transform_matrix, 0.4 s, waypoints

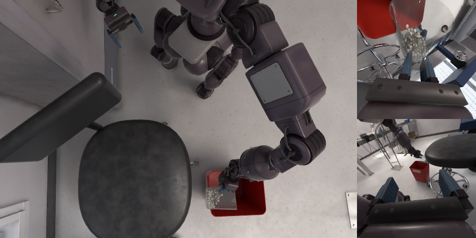R 398 -120 829, 25 97 -7, 96 -26 -6, 94. L 588 589 543, 62 20 -76, 63 46 63, 22. Camera 612 331 1695, -11 -10 -99, -66 75 0
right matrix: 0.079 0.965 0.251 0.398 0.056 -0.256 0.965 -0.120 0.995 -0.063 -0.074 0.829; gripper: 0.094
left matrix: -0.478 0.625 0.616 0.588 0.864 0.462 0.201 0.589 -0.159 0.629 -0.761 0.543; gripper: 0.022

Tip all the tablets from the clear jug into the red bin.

right matrix: 0.079 0.965 0.252 0.398 0.055 -0.256 0.965 -0.120 0.995 -0.062 -0.074 0.829
left matrix: -0.515 0.426 0.744 0.575 0.760 0.628 0.166 0.613 -0.397 0.651 -0.647 0.543; gripper: 0.000
